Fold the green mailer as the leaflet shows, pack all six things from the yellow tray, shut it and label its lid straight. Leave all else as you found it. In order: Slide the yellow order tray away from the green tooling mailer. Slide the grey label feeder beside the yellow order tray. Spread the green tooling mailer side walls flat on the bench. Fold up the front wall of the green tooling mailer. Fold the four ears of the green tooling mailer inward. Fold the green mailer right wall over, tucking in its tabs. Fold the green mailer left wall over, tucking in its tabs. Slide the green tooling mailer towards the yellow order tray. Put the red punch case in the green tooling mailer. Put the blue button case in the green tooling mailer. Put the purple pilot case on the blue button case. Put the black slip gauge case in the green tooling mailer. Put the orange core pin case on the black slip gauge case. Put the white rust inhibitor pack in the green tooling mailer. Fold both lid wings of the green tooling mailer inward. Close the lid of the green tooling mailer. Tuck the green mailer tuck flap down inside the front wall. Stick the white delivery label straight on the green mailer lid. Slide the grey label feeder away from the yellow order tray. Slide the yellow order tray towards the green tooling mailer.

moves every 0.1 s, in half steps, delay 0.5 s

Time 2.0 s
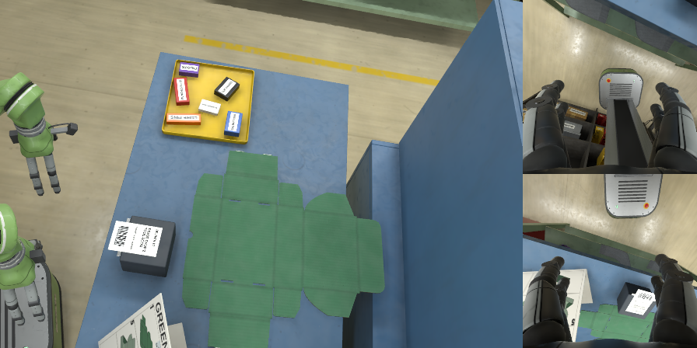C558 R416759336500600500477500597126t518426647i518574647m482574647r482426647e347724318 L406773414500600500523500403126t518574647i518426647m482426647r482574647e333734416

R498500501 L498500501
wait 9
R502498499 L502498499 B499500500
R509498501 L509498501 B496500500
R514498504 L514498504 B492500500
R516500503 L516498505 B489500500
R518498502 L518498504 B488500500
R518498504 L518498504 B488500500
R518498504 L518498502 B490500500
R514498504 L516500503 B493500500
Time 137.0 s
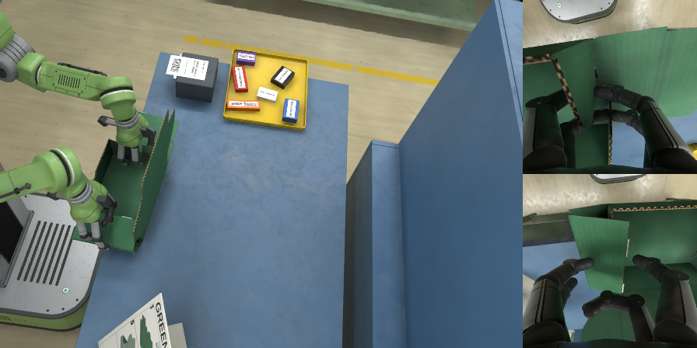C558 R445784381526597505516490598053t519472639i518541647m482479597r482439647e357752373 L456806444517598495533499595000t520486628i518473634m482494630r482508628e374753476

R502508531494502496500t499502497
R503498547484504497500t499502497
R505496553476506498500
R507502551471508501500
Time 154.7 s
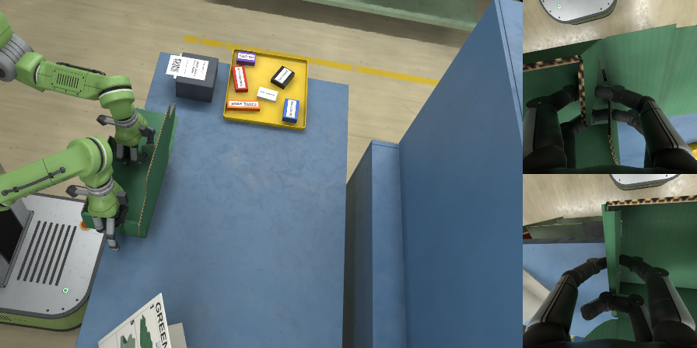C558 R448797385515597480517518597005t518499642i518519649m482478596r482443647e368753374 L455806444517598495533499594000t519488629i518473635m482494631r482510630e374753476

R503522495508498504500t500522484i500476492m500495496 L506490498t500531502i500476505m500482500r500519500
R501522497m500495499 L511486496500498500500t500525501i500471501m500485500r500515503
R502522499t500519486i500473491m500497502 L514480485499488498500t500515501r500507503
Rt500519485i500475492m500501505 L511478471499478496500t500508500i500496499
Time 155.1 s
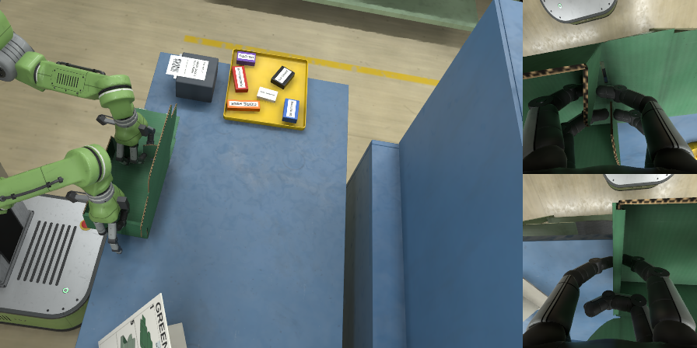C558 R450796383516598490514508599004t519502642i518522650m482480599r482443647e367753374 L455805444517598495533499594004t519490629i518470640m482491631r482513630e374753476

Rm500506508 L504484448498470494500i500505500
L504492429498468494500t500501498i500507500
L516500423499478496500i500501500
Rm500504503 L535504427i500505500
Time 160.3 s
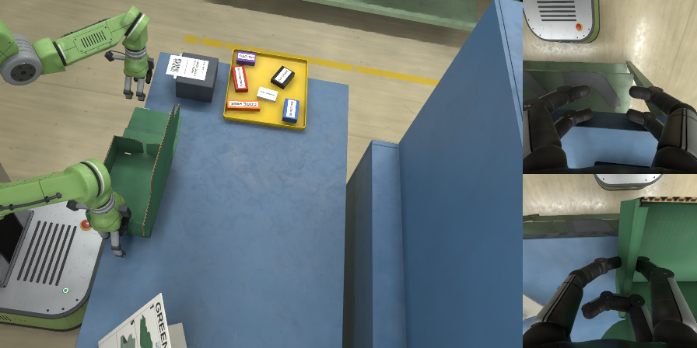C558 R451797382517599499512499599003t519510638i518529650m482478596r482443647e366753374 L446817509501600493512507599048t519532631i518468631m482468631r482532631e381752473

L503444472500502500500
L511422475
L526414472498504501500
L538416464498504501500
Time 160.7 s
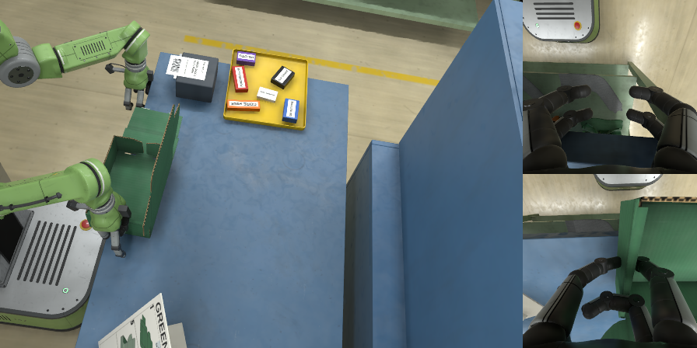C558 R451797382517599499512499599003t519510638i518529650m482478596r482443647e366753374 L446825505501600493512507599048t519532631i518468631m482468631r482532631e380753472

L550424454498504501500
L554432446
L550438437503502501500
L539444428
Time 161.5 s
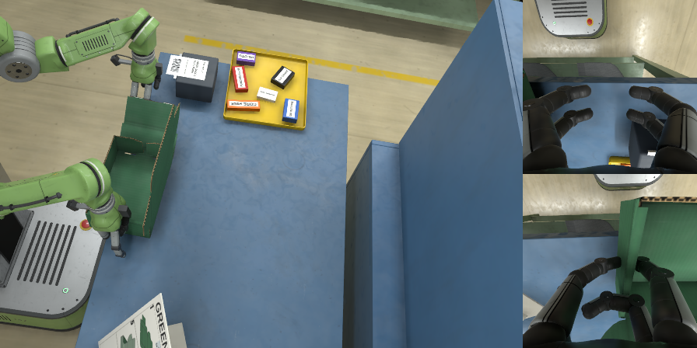C558 R451797382517599499512499599003t519510638i518529650m482478596r482443647e366753374 L457797489501600494515506599048t519532631i518468631m482469631r482532631e382749473

L503492472
L501498491
hold
hold
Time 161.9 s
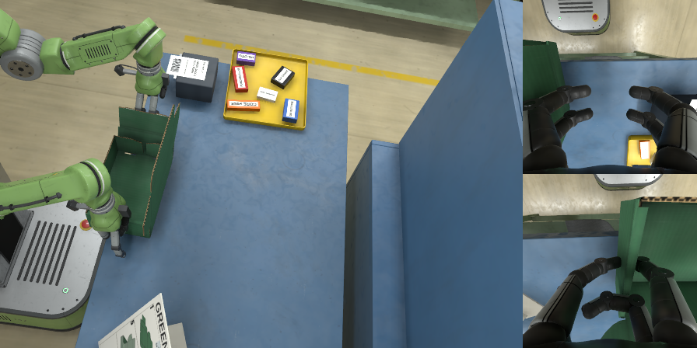C558 R451797382517599499512499599003t519510638i518529650m482478597r482443647e366753374 L462787472502600499516501599048t519532631i518468631m482469631r482532631e387747473

Lt500509507i500508504m500508504r500492504
Lt500512509r500498504
Lt500511508i500506503m500511500r500501504
Lt500506505m500516493r500506504
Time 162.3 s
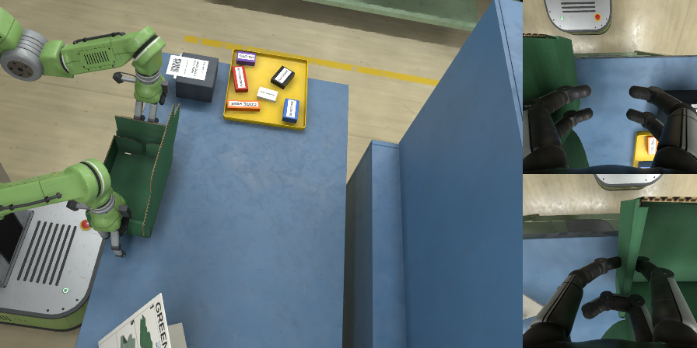C558 R451797382517599499511499599003t519510638i518529650m482478596r482443647e366753374 L462785466502600500515500599048t519532631i518468631m482468631r482532631e388746472

Lt500503503m500516493r500506504
Lt500502502m500515492r500505504
Lt500502501m500514490r500506503
Lm500513490r500506503
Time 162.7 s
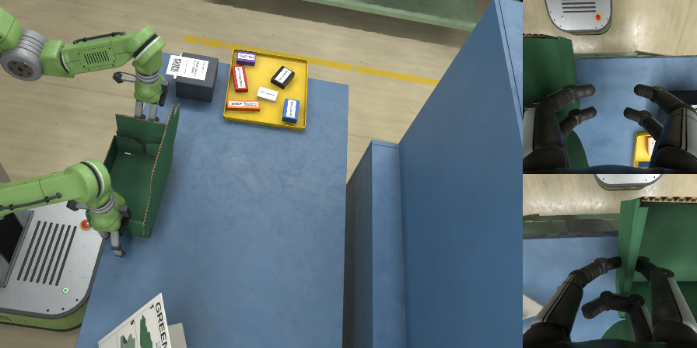C558 R451797382517599499511499599003t519510638i518529650m482478597r482443647e366753374 L462785466502600500515500599051t519542638i518474634m482475634r482529634e388746472

Lm500512489r500506503
Lm500510489r500506503
Lm500510489r500506502
Lt500499500m500509491r500506502
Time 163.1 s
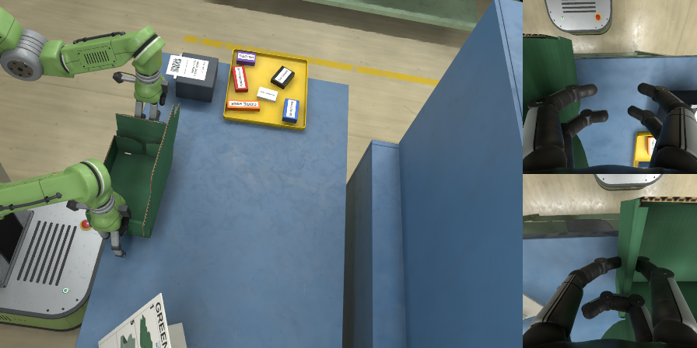C558 R451797382517599499511499599003t519510638i518529650m482478597r482443647e366753374 L462785466502600500515500599055t519547642i518476634m482493626r482536639e388746472

Li500508503m500508500r500505502
Lm500508492r500506502
Lm500507491r500506502
Lm500505490r500507501
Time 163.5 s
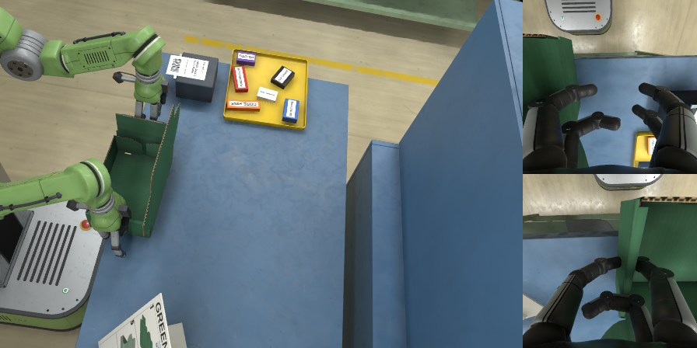C558 R451797382517599499511499599003t519510638i518529650m482478597r482443647e366753374 L462785466502600500515500599056t519548643i518476634m482507612r482544643e388746472

hold
hold
hold
hold
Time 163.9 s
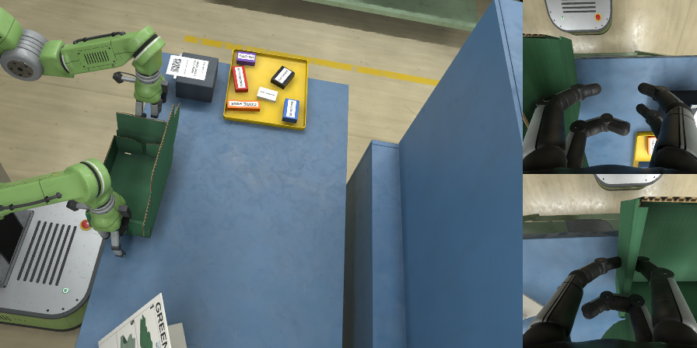C558 R451797382517599499511499599003t519510638i518529650m482478597r482443647e366753374 L462785466502600500515500599049t519547643i518482637m482518604r482551646e388746472

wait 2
L498500482499500498500
L495496460499500496500
L492492439500500494500
L489490430500500494500
L488484426497500492500
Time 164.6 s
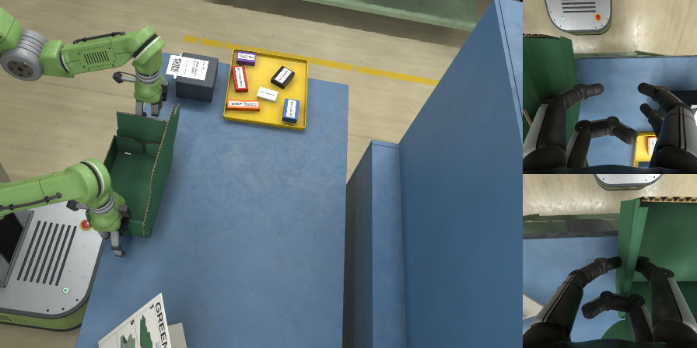C558 R451797382517599499511499599003t519510638i518529650m482478597r482443647e366753374 L462785466502600500515500599047t519547643i518484637m482521597r482557646e388746472

L486484427496500489500
L487500430496500487500
L488520441495500485500
L491540461494500481500t500501500
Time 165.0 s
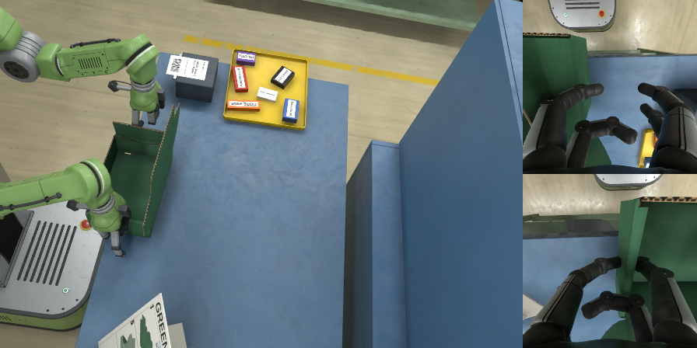C558 R451797382517599499512499599003t519510638i518529650m482478597r482443647e366753374 L461784456505600500515499599047t519547643i518484637m482521597r482557646e387747472

L493550479492500477500
L497552497494500477500
L501548508496500476500
L505534520495500480500
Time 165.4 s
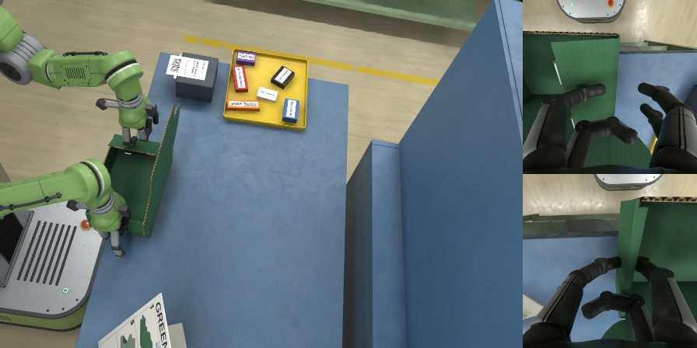C558 R451797382517599499512499599003t519510638i518529650m482478597r482443647e366753374 L458782441514599499515499599044t519547643i518487636m482521597r482557646e385749471

L508522529498500488500
L511512532500500494500
L510506528
L508502518
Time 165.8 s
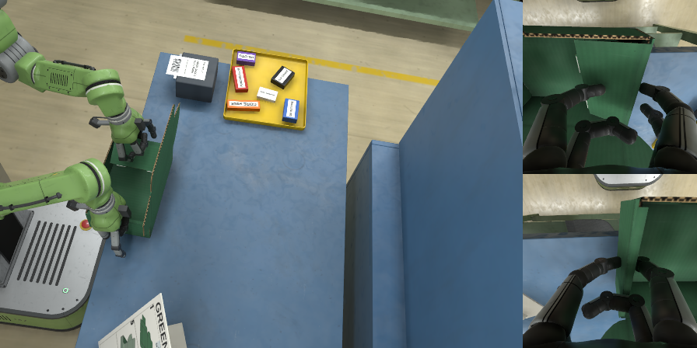C558 R451797382517599499511499599003t519510638i518529650m482478597r482443647e366753374 L458792437529595496515500599046t519547643i518486636m482521597r482557646e376753475

L505502509
hold
Lt500499500
Li500508502
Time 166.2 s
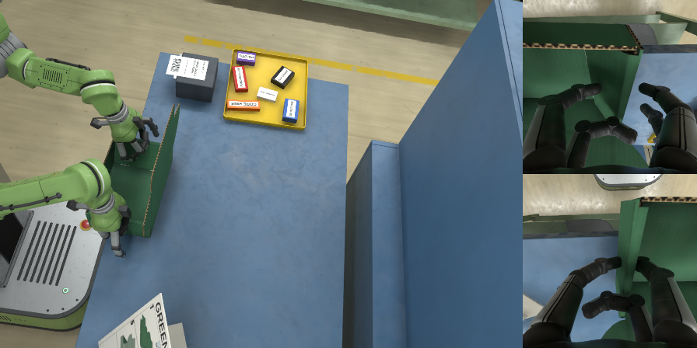C558 R451797382517599499512499599003t519510638i518529650m482478597r482443647e366753374 L459795442537593494515500599052t519548643i518480638m482521597r482557646e369753479

Lt500484499
Lt500468498i500509502
Lt500469497i500504503
Lt500470493i500509502
Lt500471489i500514496
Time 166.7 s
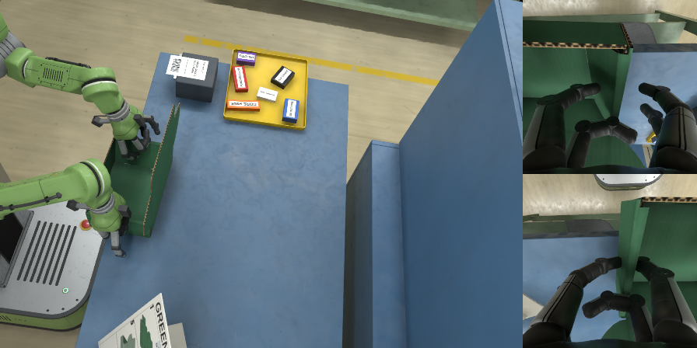C558 R451797382517599499512499599003t519511638i518530650m482479597r482443647e366753374 L459796443537593494515500599052t519547643i518479639m482521597r482557646e368753479

Lt499471488i500515494
Lt499472487
Lt499472486
Lt500472486
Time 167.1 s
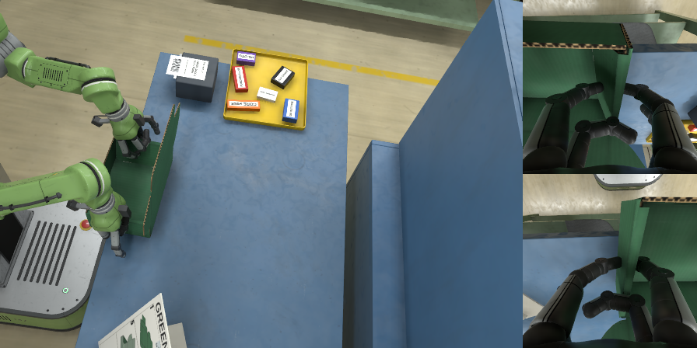C558 R451797382517599499512499599003t519511638i518530650m482479597r482443647e366753374 L459795443537593494515500599019t519518641i518484643m482521597r482557646e368753479

Lt500472486
Lt500472485
hold
hold
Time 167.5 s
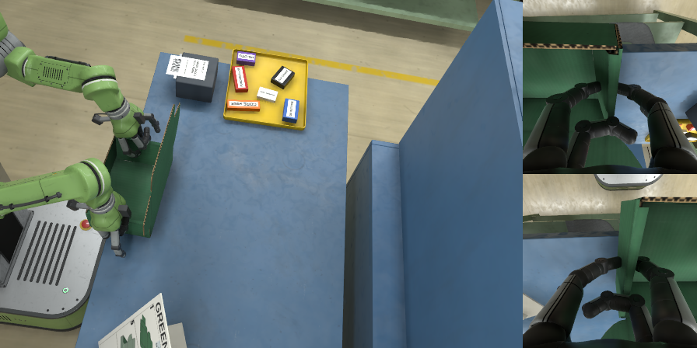C558 R451797382517599499512499599003t519510638i518530650m482478597r482443647e366753374 L459795445537593495516499599014t518511643i518481645m482521597r482557646e368753479

L503506495501498502500
L504506501501498504500
L504506507501498504500
L505506509504498505500
L506506511509498508500
L506506513511496509500t500477485i500526492
L505506509517496513500t500478486
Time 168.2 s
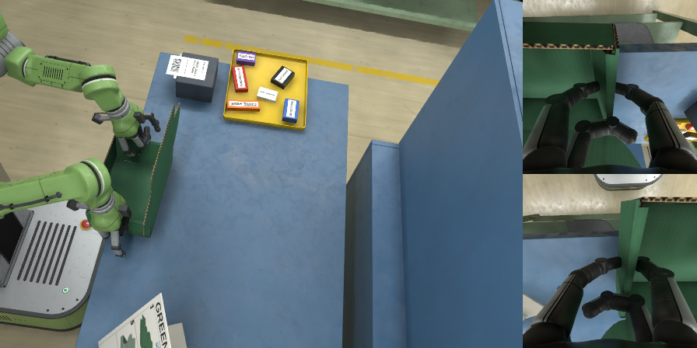C558 R451797382517599499512499599003t519510638i518530650m482478597r482443647e366753374 L459795445537593495515499599014t518509644i518479645m482521597r482557646e368753479

L506508506520496516500t500478486i500530491
L506510504522496516500t500478486
L506514504519496513500t500477485
L504522505513498508500i500532490
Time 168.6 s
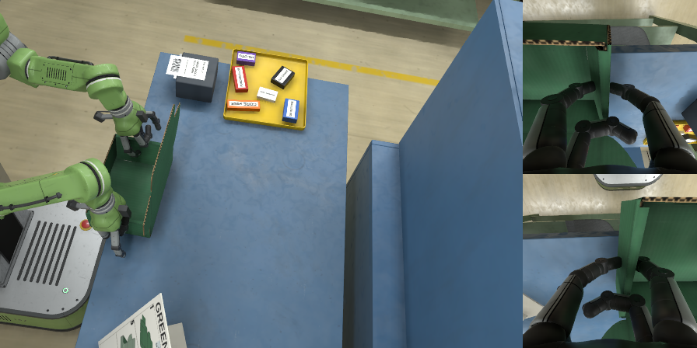C558 R451797382517599499512499599003t519511638i518530650m482479597r482443647e366753374 L460795447533594498515497599014t518503642i518473646m482521597r482557646e370753477

L503530508
L503536508
L501540508
hold
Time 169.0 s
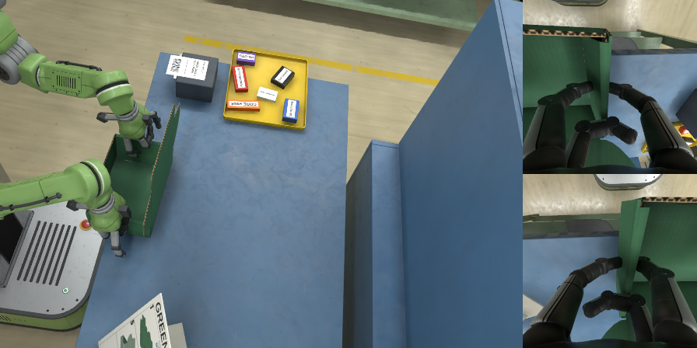C558 R451797382517599499512499599003t519511637i518530651m482479598r482443647e366753374 L460795447523597509513488598015t519500643i518470646m482521597r482557646e378753474

hold
Lm500501501
hold
L501534508m500501502
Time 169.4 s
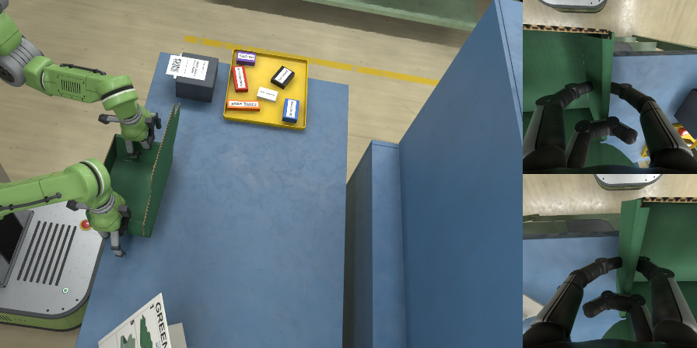C558 R451797382517598499512499599003t519511637i518530651m482479598r482443647e367753374 L460796447520597512512486598015t519500643i518469644m482521597r482557646e381753473

L501526508504500499500
L501518508499500498500m500499502
L501510508496502499500m500499499
L501502508491502499500t500477485m500498498
L502500506486504496500t500476484m500499498
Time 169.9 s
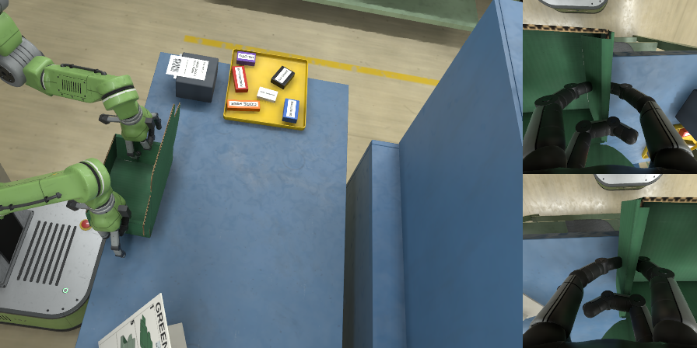C558 R451797382517598499512499599003t519511638i518530651m482479598r482443647e367753374 L460796447520597511513486598016t519500643i518468644m482522597r482557646e381753473

L501498504482504498500i500535489
L501498504482504498500i500536489m500501501
L501496502485504499500
L500496500489502499500
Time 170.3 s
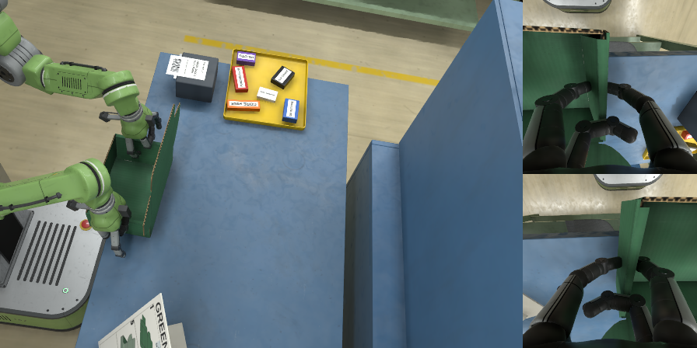C558 R451797382517599499512499599003t519511638i518530651m482479598r482443647e366754374 L460796448520598506514491599015t519498643i518467645m482522598r482557646e380753473

L501496497
hold
hold
hold
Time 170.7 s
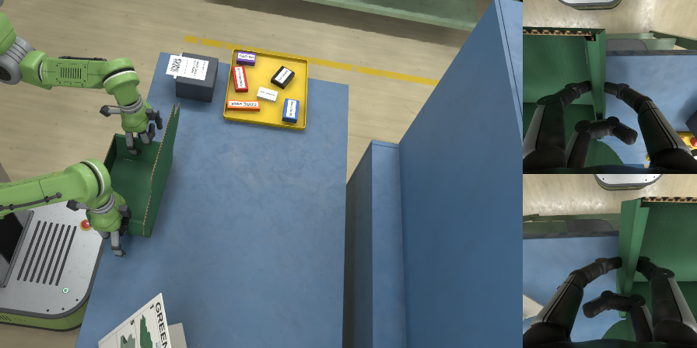C558 R451797382517599499512499599003t519511638i518530651m482479598r482443647e366754374 L460796449521597493516504599013t519496643i518467647m482521597r482557646e376753474

hold
hold
hold
hold
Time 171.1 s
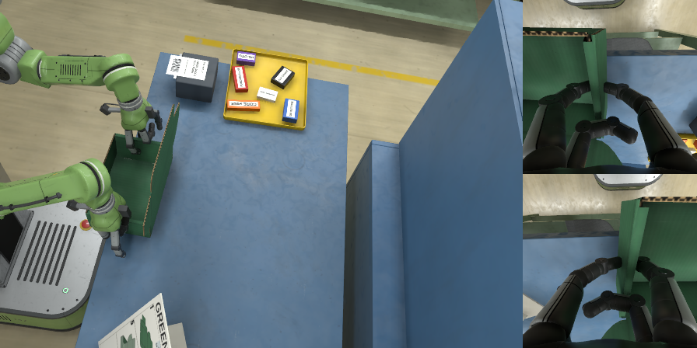C558 R451797382517599499512499599003t519511638i518530651m482479597r482443647e366753374 L460796449522597490517507598011t519496643i518469647m482522598r482557646e375753475

hold
hold
hold
hold
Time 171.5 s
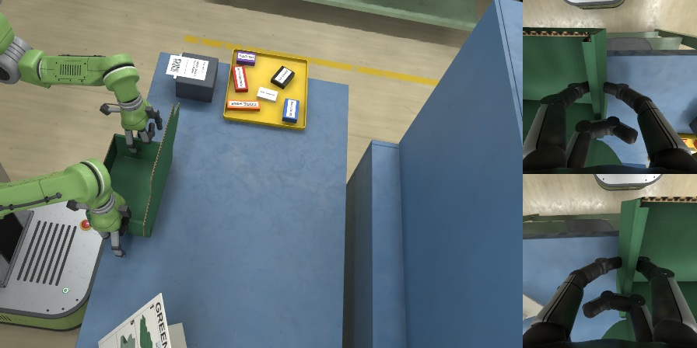C558 R451797382517599499512499599003t519511638i518530651m482479598r482443647e366753374 L460796449522597490517507598009t519496642i518471647m482522598r482557646e375753475

hold
Li500509500
Li500513499
hold
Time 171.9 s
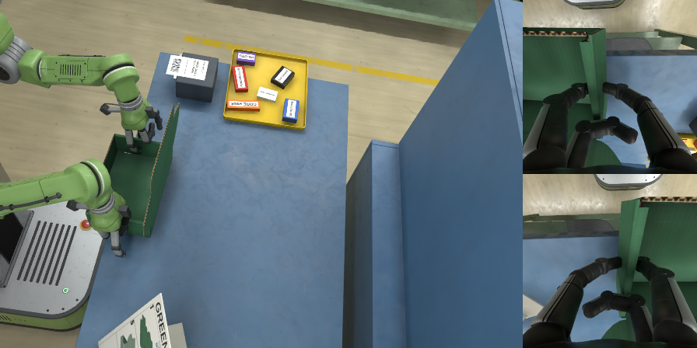C558 R451797382517599499512499599003t519511638i518530651m482479597r482443647e366753374 L460796449522597490517507598003t519495642i518476646m482522598r482557646e375753475

Li500516497
Li500515498
Lt500481485
Li500514498
hold
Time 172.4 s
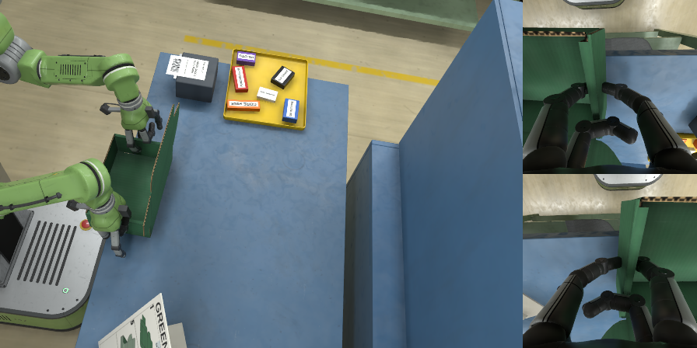C558 R451797382517599499512499599003t519511638i518530651m482479597r482443647e366753374 L460796449522597490517506598004t519494642i518474648m482522598r482557646e375753475

hold
R497518503 L503498495
R498514501 L504498494
R509510495 L514498491
R523508488 L527498485
R544506481495498504500 L543500477
R561506473 L559498469500498500500
R572506469 L569498466
R576506468497496503500 L573496465500496500500
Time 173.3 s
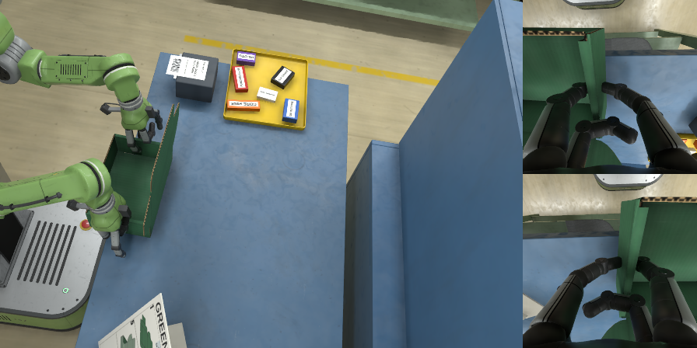C558 R451797382517599499511499599003t519511638i518530651m482479598r482443647e366753374 L460796449522597490517507598003t519494642i518474649m482522598r482557646e375753475

R576506468m500499497 L574496464
R574506469496496501500m500497495 L574496462
R574506469m500496495 L572496463500498500500
R576506468496498501500 L572496463500496500500
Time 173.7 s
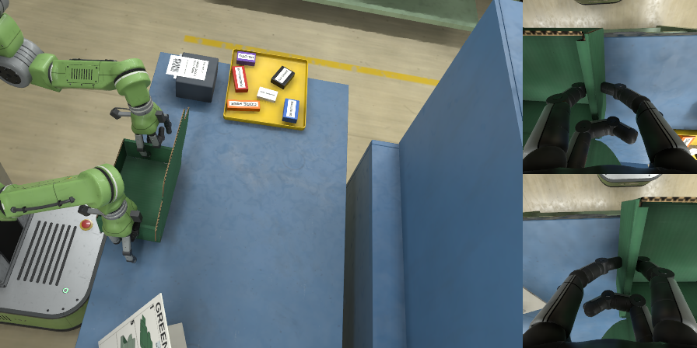C558 R459797378516599499511499599003t519511638i518530651m482479599r482443647e375753375 L468796446521597490517507598003t519493641i518473650m482522598r482557646e383754472

R574504469i500471492m500499501 L568496464
R566504471m500502505 L562496466499498498500
R550504479497498499500m500503503 L549496475
R533504487m500505505 L532496481
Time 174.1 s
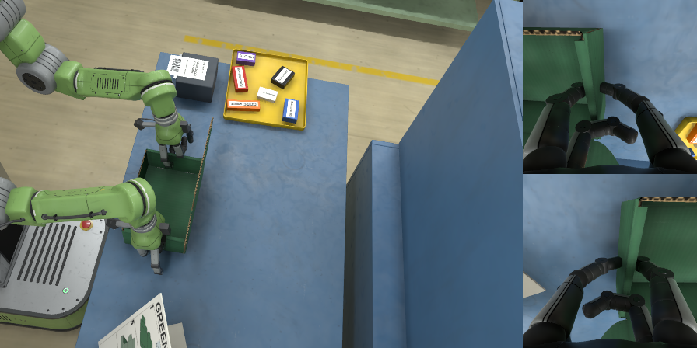C558 R476797371516599499509500600003t519511638i518530651m482478596r482443647e391751374 L484796439521597490515507599003t519491641i518472650m482522598r482557646e399752467

R515504495m500507506 L513496489
Rm500507508
Rm500507509
Rm500506510
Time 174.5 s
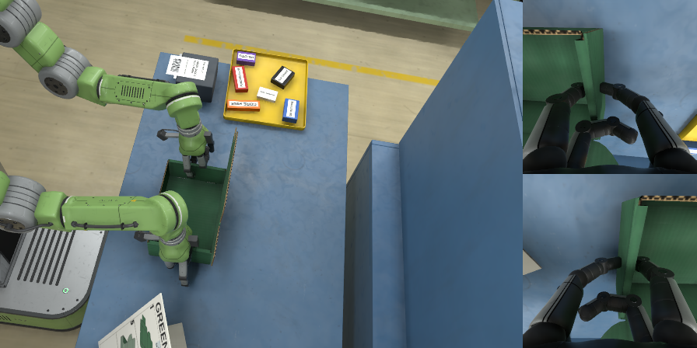C558 R492797365515599499508500600003t519511637i518530651m482476595r482443647e406746372 L499796432521597491513507599003t519491641i518472650m482522598r482557646e413747462

Rm500504510 B501501500
L501496497500498500500 B505507500
B513518500
B523530499
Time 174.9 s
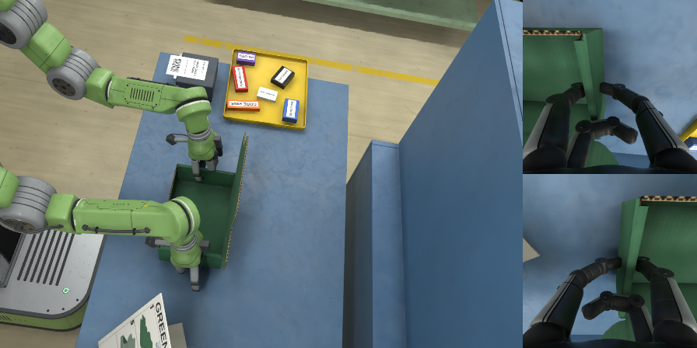C558 R497797363515599499507500600003t519511637i518530651m482479596r482443647e410744371 L503796430521597490513507599003t519491641i518472650m482522598r482557646e417746461

B530540499
B533545499
B534546499
Rm500499497 B531542498
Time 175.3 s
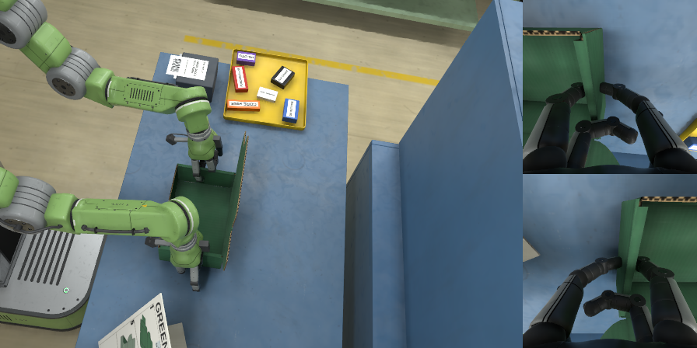C558 R497797363516599499507500600003t520511637i518530651m482479599r482443647e411744372 L504796431522597491513507599003t519491641i518472650m482522598r482557646e418746462

Rm500499495 B525534499
Rm500499494 B516522499
Rm500499495 B507509500
Rm500499499
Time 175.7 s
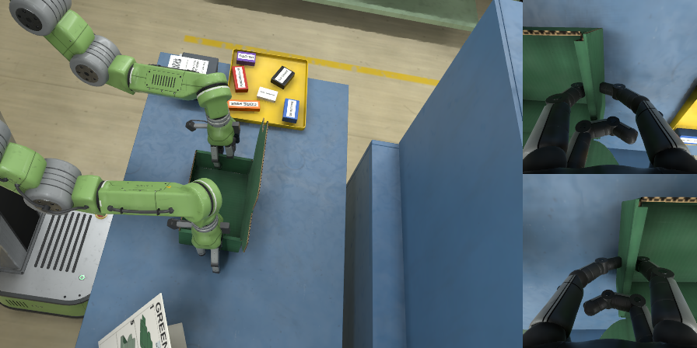C558 R510797377516599499507500600003t520511638i518530651m482479600r482443647e424744386 L517796445522597490513507599003t519491641i518472650m482522598r482557646e431746476

Rm500500503
Rm500501504
hold
hold
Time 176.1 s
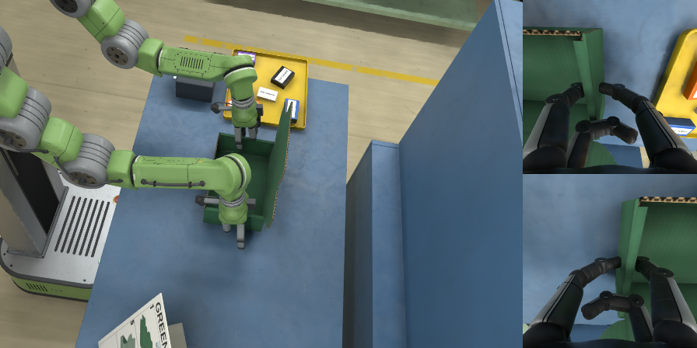C558 R523797391516599498507501600003t519510638i518529651m482478595r482443647e436744399 L531796459521597490513508599003t519491640i518471650m482522598r482557646e444746489

Rm500502504
Rm500503506
Rm500503508
Rm500504508
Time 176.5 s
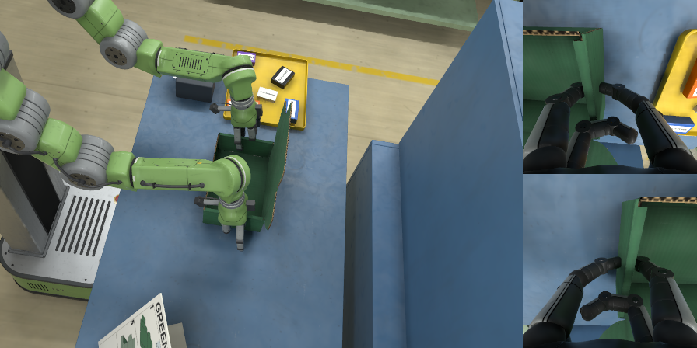C558 R522797390516599499507500600003t519510638i518530651m482477595r482443647e436744399 L530796457522597491513507599003t519491640i518472650m482522598r482557646e444746489

Rm500505508
Rm500506507 Lt500521512i500480500
Lt500540515i500479501
Lt500535512i500479500
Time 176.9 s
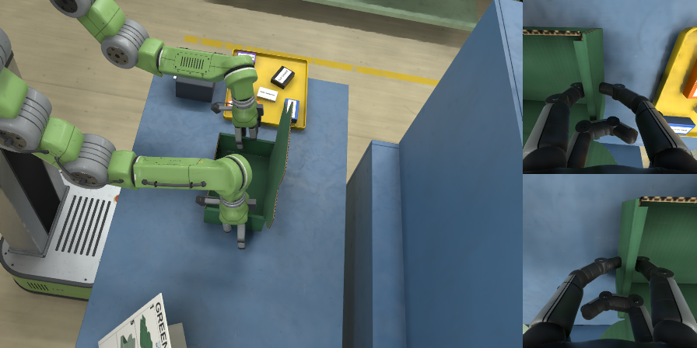C558 R523797390516599498507500600003t519510638i518530651m482478596r482443647e437744399 L530796458521597490513507599003t519491640i518471650m482522598r482557646e444746489

Lt500519501i500485497
Lt500516498i500494497
Lt500516498i500498497
Lt500516497i500501498
